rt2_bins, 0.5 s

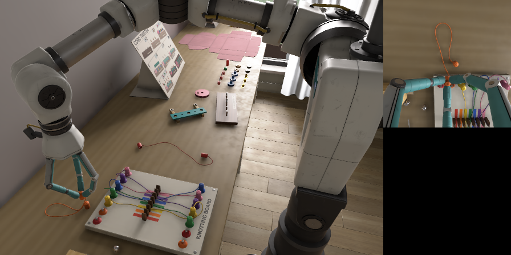R 537 152 96, 1 -2 -100, -43 -90 2, 8, tips 0 -10 198, 9 5 198, -9 5 198. Base. Camera 114 502 645, 28 -76 -59, -93 -36 1

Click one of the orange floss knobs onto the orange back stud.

0 112 122 106 128 128 128 248 128 128 128 128 128 128 128 128 128 128 128 128
